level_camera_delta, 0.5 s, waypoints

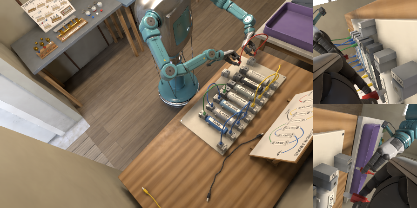R 344 1002 788, 71 51 -48, 57 -2 82, 3, tips 15 35 124, 16 60 125, 7 45 62. L 462 1029 871, 50 48 -72, 82 0 57, 3, tips 16 -34 124, 16 -59 125, 7 -45 62. Base. Camera 1147, -18 87 47, 98 20 0

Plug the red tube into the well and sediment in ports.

R501501500500500500497t501515495i503485495m500500500 L505507495500500499497t501485495i503515494m500500500
